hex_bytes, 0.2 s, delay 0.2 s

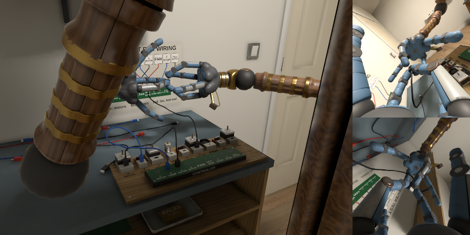R -18 215 897, -99 0 -14, 0 -100 0, 21, tips 0 -21 178, 128 0 171, 1 20 179, -128 0 171. L -42 216 888, 92 0 40, 40 0 -92, 5, tips 0 14 177, 140 0 161, 0 -10 178, -140 0 161. Base. Camera 451, 0 37 93, 100 -1 0

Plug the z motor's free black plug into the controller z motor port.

8047FC668800800800E0B8007F08098318007D38008008007C28007CB8008008008007E7809FFF800800800800800800800800800800800800800800800
